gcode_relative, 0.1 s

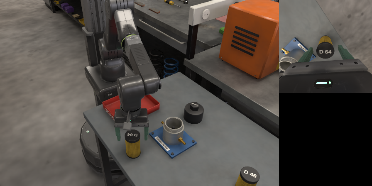R 662 -159 915, 0 0 -100, -45 -89 0, 88. Base. Camera 1216 -396 1592, -71 35 -62, 46 89 -2

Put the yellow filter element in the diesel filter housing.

G4 P0
